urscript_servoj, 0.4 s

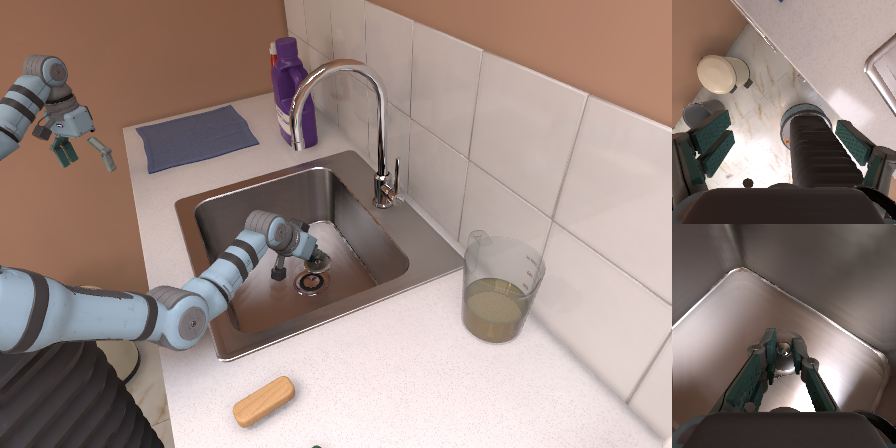R joints 34 13 60 8 -57 4, 602 -330 848, 61 -10 -79, -16 -99 0, 19. L joints 70 0 45 0 -115 0, 553 212 1031, 0 0 -100, 0 -100 0, 120. Torso joints 392. Camera -93 -702 1560, 71 32 -62, 36 -93 -7
servoj([0.5947, 0.2184, 1.0473, 0.1398, -0.9913, 0.0657]) # right
rq_move(215) # right
servoj([1.2227, -0.0002, 0.7831, 0.0001, -2.0070, 0.0010]) # left
rq_move(0) # left
set_torso([0.392])

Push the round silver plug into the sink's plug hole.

servoj([0.6132, 0.1573, 0.8823, 0.0753, -0.8424, 0.0862]) # right
rq_move(255) # right
